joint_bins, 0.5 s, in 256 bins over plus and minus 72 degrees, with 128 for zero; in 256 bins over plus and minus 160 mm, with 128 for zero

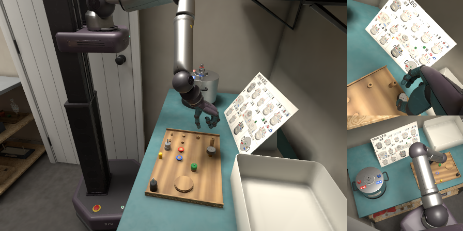R joints 17 82 -37 88 -61 -57 47, 491 -284 918, 0 1 -100, 99 15 0, 35, tips 15 22 124, 24 71 125, 6 72 125, -10 40 66, -21 39 59. Torso joints 936. Base. Camera 285 -992 1394, 9 85 -51, 100 -8 4

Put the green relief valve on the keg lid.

146 141 129 111 139 141 141 94 128 128 128 128 128 128 128 128 128 128 128 128 128 128 128 128 128 128 128
